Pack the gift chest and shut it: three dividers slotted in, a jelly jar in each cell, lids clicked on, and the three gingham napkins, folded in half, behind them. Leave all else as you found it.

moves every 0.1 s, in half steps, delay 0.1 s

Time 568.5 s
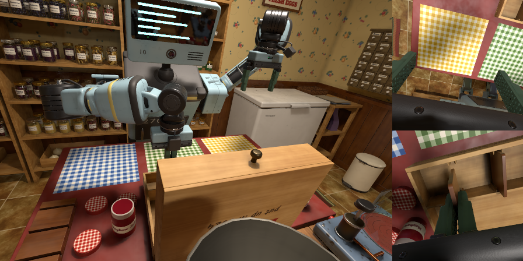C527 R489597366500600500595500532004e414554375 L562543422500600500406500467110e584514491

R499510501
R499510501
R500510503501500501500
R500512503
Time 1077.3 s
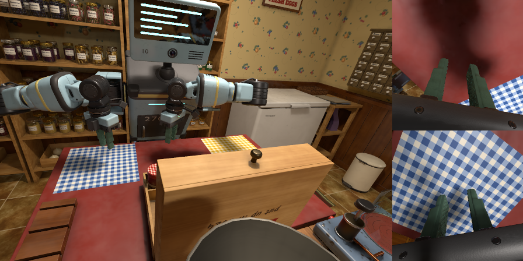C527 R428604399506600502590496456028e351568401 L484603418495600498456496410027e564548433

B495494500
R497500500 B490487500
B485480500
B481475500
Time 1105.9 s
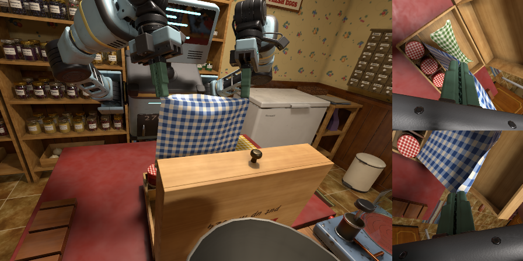C527 R484538353523590464585463461001e411530393 L536537372505591458457464417001e569529451

R499524499 L500524500
R500526500503500500500 L500524500501500501500
R500526500 L500524500
R500526500501500501500 L500524500503500500500
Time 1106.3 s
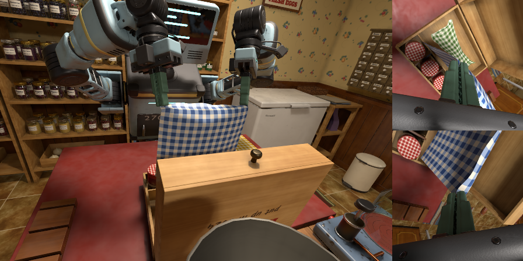C527 R484544353522591465585464461001e410534391 L536543372504591459458464417001e572532451

R500526500501500501500 L500526500
R500524500503500500500 L500526500501502501500
R500524500 L500524500501502501500
R500524500501498501500 L500522500501500501500
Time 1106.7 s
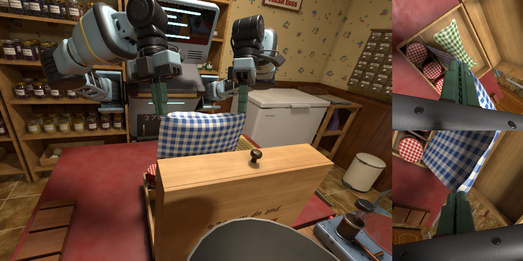C527 R484549353522592467585465460001e408537390 L537549372504592460457465416001e574535450

R500520500501498501500 L500520500
R500514500 L500514500501500501500
R500510500 L500510500
hold
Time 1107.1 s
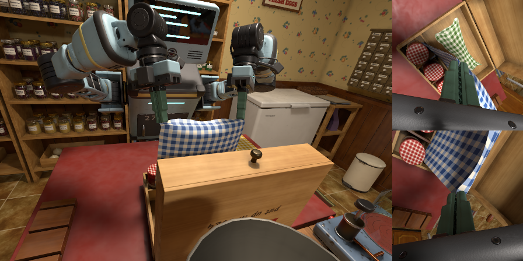C527 R484553353522592467585466461001e408538389 L537552371503592461458466416001e575536450

hold
R500500500
hold
hold
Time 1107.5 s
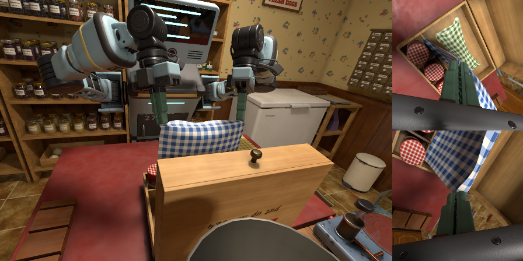C527 R484554353522592467586466461001e407539389 L537553372503592461458466416001e575537450

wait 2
R501500499 L501500499
R501500496 L501500496
R504500493 L502500491
R504500490 L504500490
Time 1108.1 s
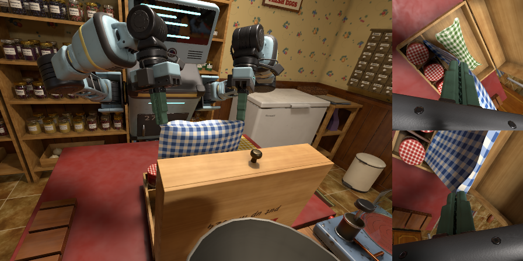C527 R485554352522592467585466461001e408539389 L537553371503592461458466416001e575536450

R504500490503502500500 L504500490
R502500489 L504500490
R504500487500500500500 L504502487501500499500
R504500487 L504502487
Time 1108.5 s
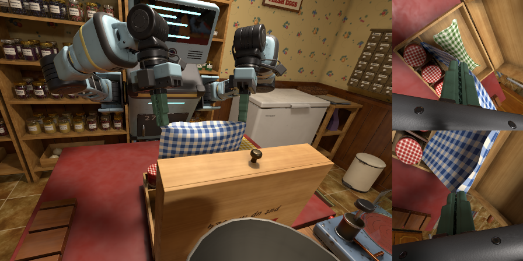C527 R485554350521592468585467460001e410539389 L538553369503592461458466416001e574537449

R502500489 L502500489
R504500490 L504500490
R504500493 L504500493
R503500494 L503500494
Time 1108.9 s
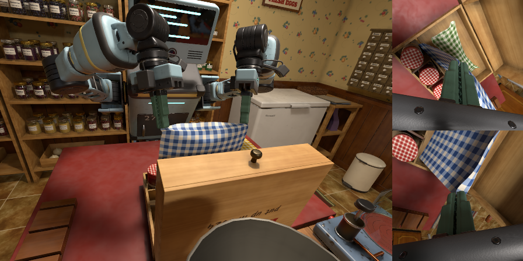C527 R486554347521592468585467460001e411539389 L538553366503592462458467416001e572537447

hold
hold
hold
hold
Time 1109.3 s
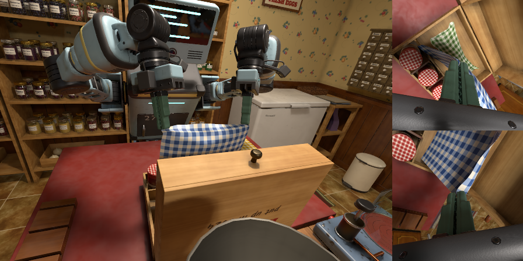C527 R486554347521592468585467460001e412539389 L539553366504592462458467416001e571537447

hold
R499500501
hold
hold
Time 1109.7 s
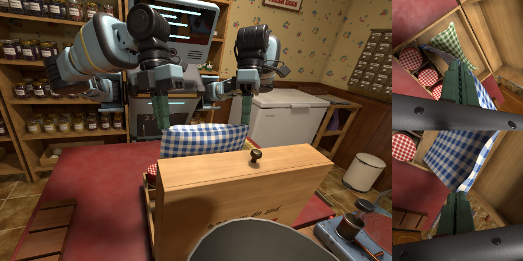C527 R486554347521592468585466460001e412539389 L539553366504592462458467416001e571537447

hold
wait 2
R500500497 L500500497
R500502494 L501502496
R502502491 L502504491
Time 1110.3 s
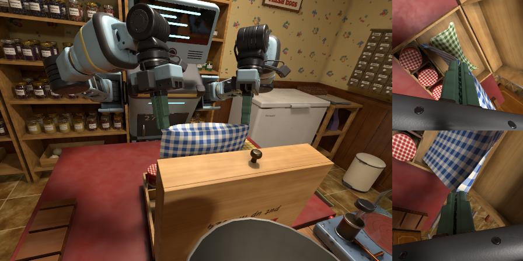C527 R486554347521592468585466460001e412539389 L539553365504592462458467416001e571537447

R505504488 L505504488499500501500
R505506488 L505506488
R505508488 L504508490
R502512491 L501512493
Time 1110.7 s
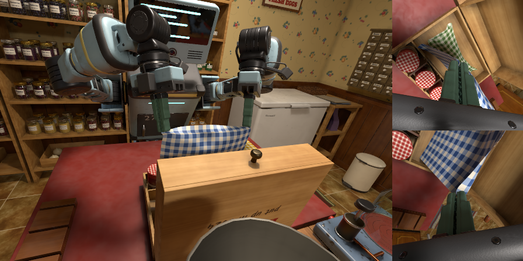C527 R487555344521592468585467460001e413539389 L540554363503592461458466416001e571537446

R501516496 L501514496
R501516499 L501516499
R501516499 L501518499
R500518500 L500518500
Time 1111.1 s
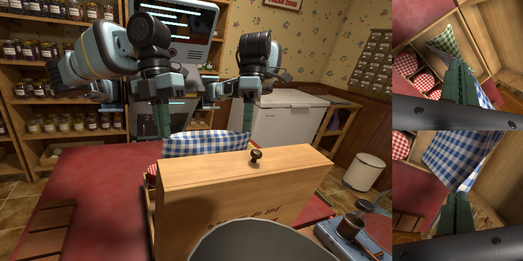C527 R487558343521592468585466460001e413541388 L540557362503592461458466416001e571539446

R499518499 L499518499
R500518497 L500516497
R501518499 L501516499
R501518499 L501516499
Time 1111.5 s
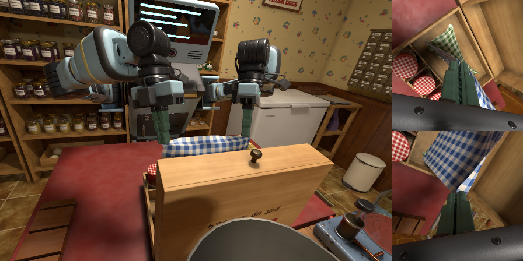C527 R487561343521592468585466460001e412543387 L540561362503592461458466416001e573541446

R501516496 L501516496
R501516493 L501516493e501500501
R502516491 L502516491
R503514494 L503514494
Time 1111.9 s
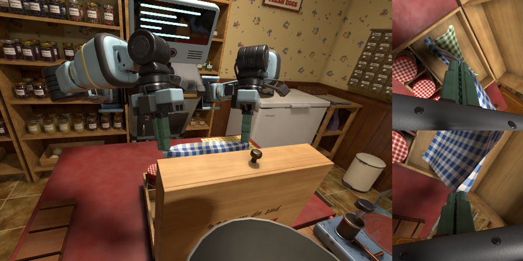C527 R488566342521592468585467460001e411545386 L540565361503592461458466416001e574542446

R504512496 L503514494
R501508496 L504508496
R501506496 L501506499
hold
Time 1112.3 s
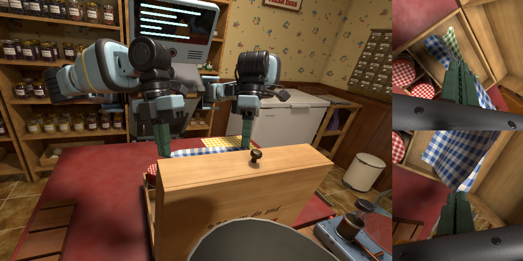C527 R488568341521592468585467460001e411546386 L541567360503592461458466416001e574543445

hold
hold
hold
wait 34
R501502499 L501502496
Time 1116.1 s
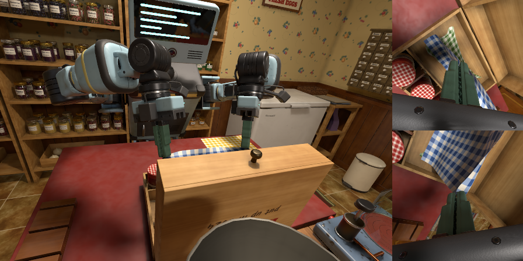C527 R488568340521592468585467460001e411546386 L541568360503592461458466416001e574543445

R503506494 L502506491
R504512487497500500500 L504512487499500499500
R505516483 L506516484
R506518481499500499500 L506518481497500500500
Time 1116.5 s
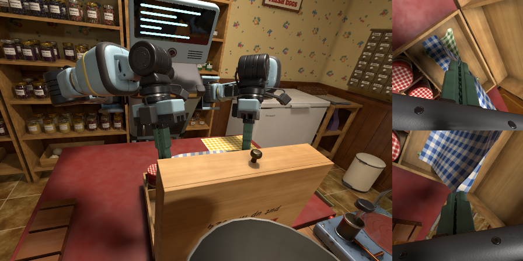C527 R489570339521592467585466460001e412547386 L541570358503592461457466416001e573544445

R508520480499500499500 L508518480
R508520480 L508520480497498500500
R508520480497500500500 L506520479
R508520480496500499500 L506520479499500499500
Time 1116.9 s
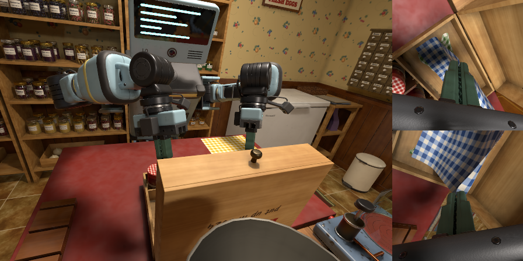C527 R491575334522592466585465461001e414550385 L543574353504591459458464416001e572547442

R506520479 L506520479497500497500
R508520477499500499500 L508520480
R509520478497500497500 L509520478497500500500
R508520480 L509522478
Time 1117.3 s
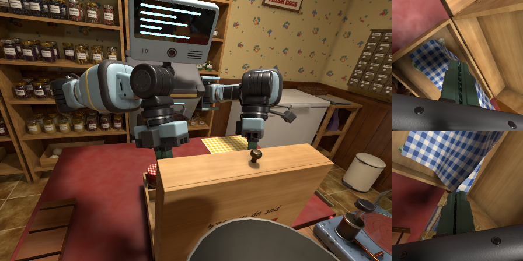C527 R493580329523591464585464462001e416553384 L545579348504591458458464417001e571550440

R505520483 L506522481499500499500
R504522487 L505522486
R504526493 L502524491
R503528497501500501500 L500526497501500501500
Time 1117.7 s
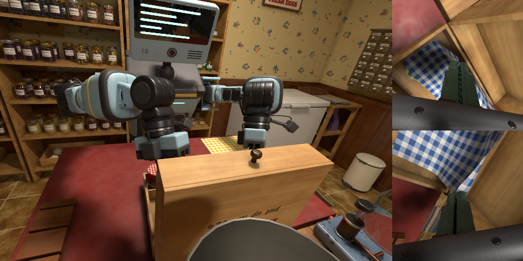C527 R493584326523590464585463462001e418554384 L546583345505590458458463417001e570552439

R500528500503500503500 L499528501503500503500
R499526507506500503500 L499526507506500503500
R496522513509500502500 L498524511509500502500
R495520514509500502500 L495522514510502504500
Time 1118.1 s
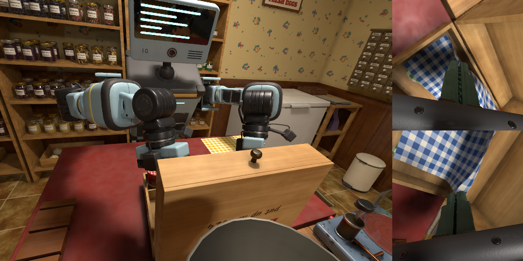C527 R493590327521592467585466461001e418557384 L546589346503592461458466416001e570555438

R494520516510498504500 L494522516510502504500
R494522516511498502500 L495520514510502504500
R495522514511498502500 L495520517510502504500
R495520514510498504500 L494520516510500504500
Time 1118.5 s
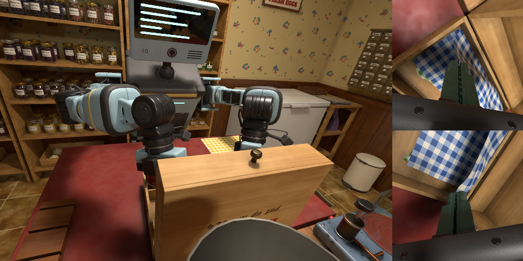C527 R492595331519595476587472459001e417560383 L544595350500595469458472414001e571557438

R496518516510500504500 L496520513510500504500
R495520514512500505500 L495520512513502504500
R495520512512498505500 L496518513513502504500
R496518513510498504500 L493518513510502504500
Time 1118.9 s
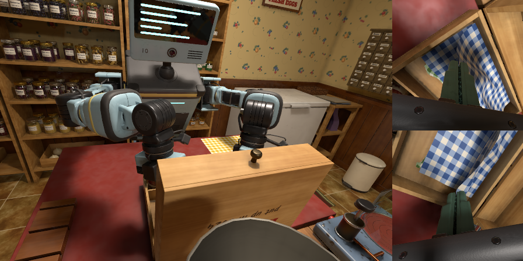C527 R491600334516597484588478457001e419562383 L543599352497597477458478412001e570559437

R496518513510498504500 L495518514510502504500
R496516513510500504500 L496518513510500504500
R496514510509500502500 L496516510509500502500
R497512506507500501500 L496512507507500501500
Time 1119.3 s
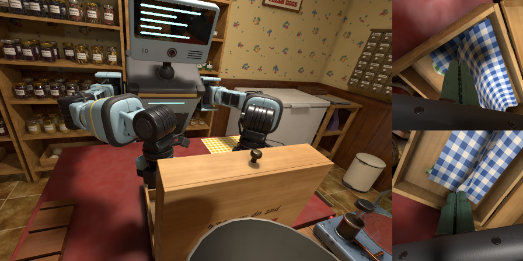C527 R490603336514599491589484457001e420563383 L542603355494599485458484411001e570561437

R497508503504500501500 L499508504504500501500
R499504504 L499504501
hold
R500500500
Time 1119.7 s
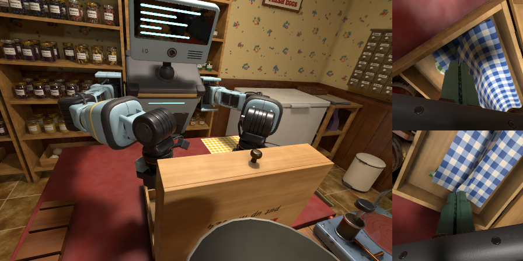C527 R490604337513599493589485456001e420564383 L542604356494599486458485411001e569561436

hold
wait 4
R499502501503500500500 L500502503501502501500
R499506504504498501500 L499506507504502501500
R498512509506498503500 L498512509507500501500
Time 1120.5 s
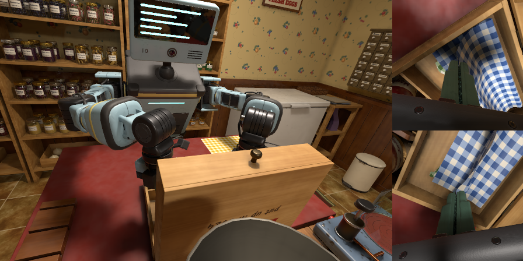C527 R489605337513599494589486456001e420564383 L542604356493599487457485411001e569561436

R496514510509500502500 L495514512509500502500
R495516512510500504500 L495516514510502504500
R495518514511498502500 L496518516510502504500
R496522516513498504500 L496522516510502504500
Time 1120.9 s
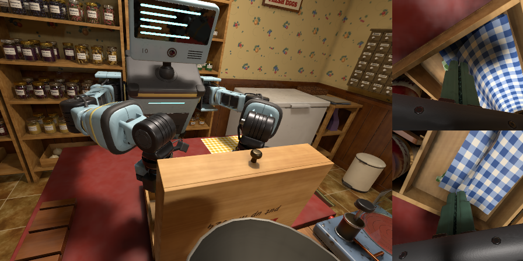C527 R489608340511599501589490456001e421565383 L541607359491599494457491410001e569563436

R495522514512498505500 L495522514510502504500
R496520513510498504500 L495520512510502504500
R495516509509500502500 L496516510510502504500
R496514507506500503500 L498514509509500502500
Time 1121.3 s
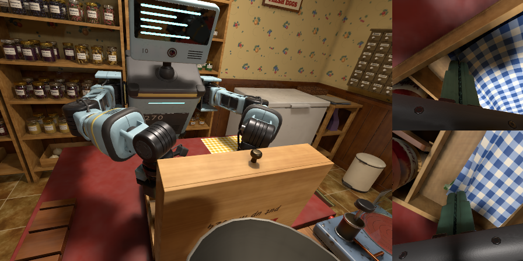C527 R488612343508599509590496457001e422568383 L540612362488599502456496410001e568565435

R499510504504500501500 L497510506
R500504503 L499504501503500500500
L500500500
hold
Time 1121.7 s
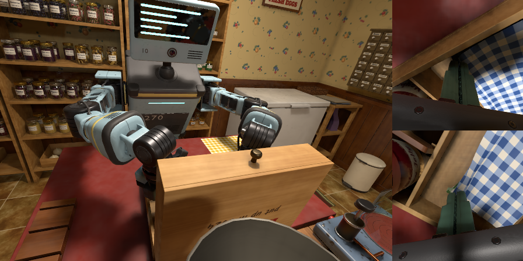C527 R487614344507599512590498457001e422569383 L539613363487599505456499410001e567567434

hold
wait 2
R500500500501500501515 L500500500500500500514
R500500500501500501514
hold
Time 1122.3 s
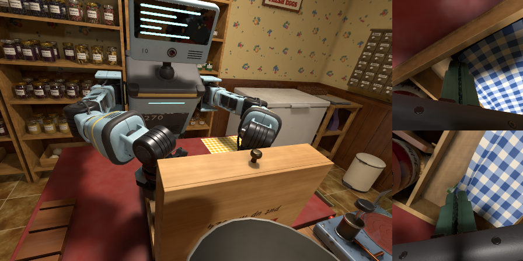C527 R487614344507599512590499457016e423569383 L540613363487599505456499410008e567567434

R500500500
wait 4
R500498500 L500498500
R500494500499500499500 L500494500
R500488500 L500488500497500500500
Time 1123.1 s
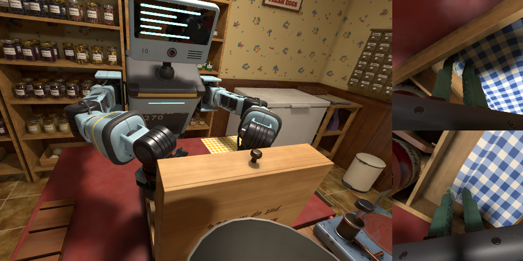C527 R487613344507599512590499457015e423569383 L540613363487599505456499410015e567566434

R500482500497500500500 L500482500496500499500
R500478500496500499500 L501476499
R499474499496500499500 L501472499496500499500
R500474497497500500500 L500474497496498499500
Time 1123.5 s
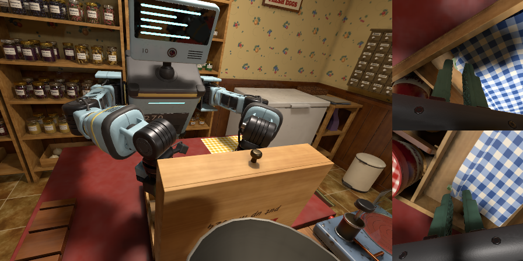C527 R487609343508599509590497457015e422566383 L540608363488599502456497410015e568564435

R501476499497500500500 L501476499496498499500
R500480500497500500500 L500480500
R500486500497500500500 L500486500
R500492500 L500492500499500499500
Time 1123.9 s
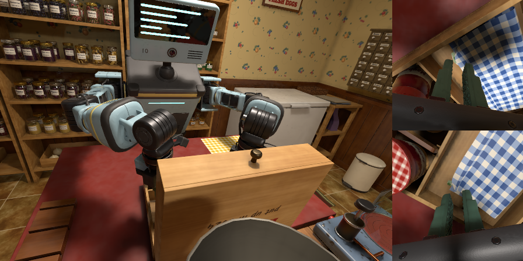C527 R487604343508599507590496457015e422564383 L540604363489599500457495410015e569562436

R500496500
hold
hold
hold
R499486501499500499516 L499486501500500500525
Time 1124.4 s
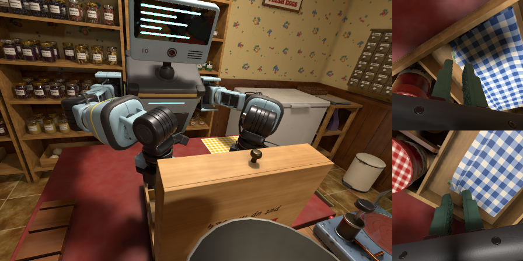C527 R487604343508599507590496457015e422564383 L540603362489599499457495410015e569561436

R499470504 L497468503
R499450510497502497500 L498448509497500500500
R498438517496502499500 L499438516496500499500
R499440534496500499500e480462504 L500440535
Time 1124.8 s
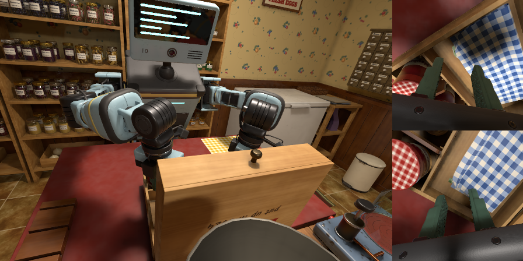C527 R487597344509599506590494456031e421561383 L539597363489599499457494410040e569558436

R501456555e472474501 L502454557499500499500e542474537
R502472575499500501500 L506472576e560484550
R504484590 L508484589e566494558
R504492596 L509492596501500499500
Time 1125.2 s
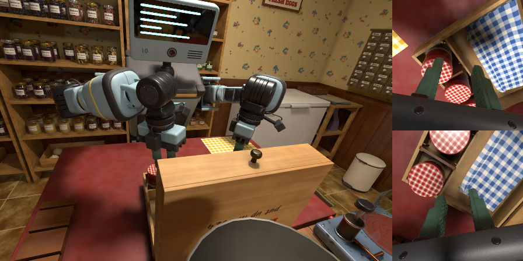C527 R487587358510600503590493456031e413555384 L540586377490599496457493410040e581553448

R502496595501500501500 L508494597
R504502593500500503500 L509502596
R508512592 L512512596503500500500
R512524590 L515524593504500498500
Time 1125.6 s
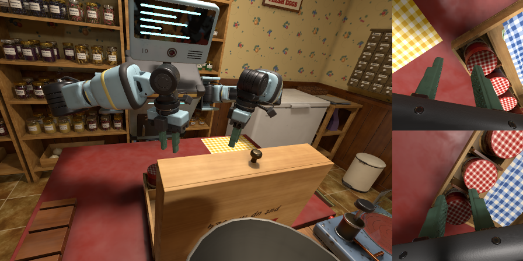C527 R488586377509600502590493456031e411554384 L542585396491600496457493410040e591554458

R515532587501500501500 L516532591e541514565
R515536587500500503500 L515536590501500499500e541514573
R516536589500500503500 L516536589501500499500
R515538587 L516538589504500498500
